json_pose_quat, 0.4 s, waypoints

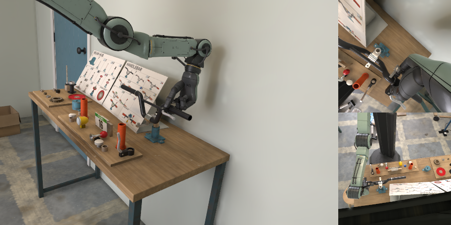R 614 196 191, -67 -48 -57, 48 31 -82, 11, tips 12 36 147, 21 77 149, 8 54 76, -14 51 67. Base. Camera 458 -721 498, 16 93 -33, 99 -13 11
{"arm": {"position": [0.614, 0.196, 0.191], "rotation": [0.207, -0.417, -0.782, 0.414], "gripper": 0.011, "thumb": [0.012, 0.036, 0.147], "index": [0.021, 0.077, 0.149], "middle": [0.008, 0.054, 0.076], "ring": [-0.014, 0.051, 0.067]}, "base": [0.000, 0.000, 0.000]}

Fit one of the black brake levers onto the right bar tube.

{"arm": {"position": [0.618, 0.193, 0.190], "rotation": [0.208, -0.414, -0.785, 0.411], "gripper": 0.000, "thumb": [0.022, 0.067, 0.137], "index": [0.026, 0.049, 0.138]}, "base": [0.000, 0.000, 0.001]}
